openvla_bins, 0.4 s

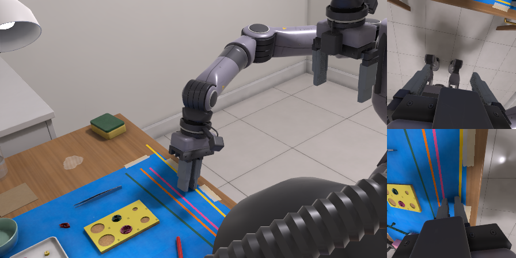R -14 125 1007, -13 94 31, 75 -11 66, 16. L 282 -82 839, 11 85 51, -57 -37 74, 94. Camera 1385, -11 -85 -51

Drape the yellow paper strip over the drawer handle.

127 125 128 126 128 128 44 128 128 128 128 128 128 255
